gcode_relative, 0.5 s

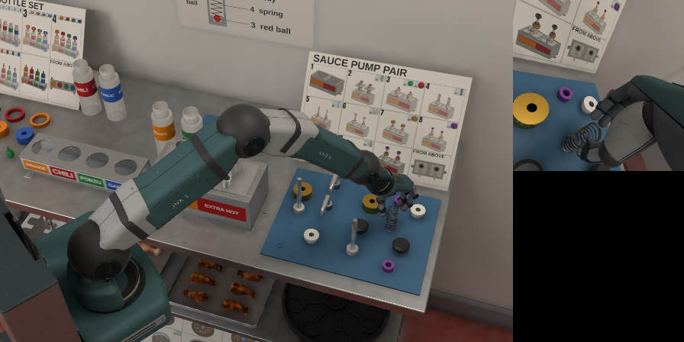R 743 -110 77, 0 0 -100, 98 -18 0, 36, tips 15 22 125, 21 72 125, 4 72 125. Base. Camera -166 -826 1350, 41 57 -71, 80 -61 -3

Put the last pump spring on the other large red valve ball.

G91 G1 X0.0 Y0.0 Z-5.5 A-0.1 B0.2 C-0.1 S19.1
M100 (thumb) 0.2 5.5 0.0
M100 (index) 0.0 -6.4 0.0
M100 (middle) 0.0 -6.7 0.0
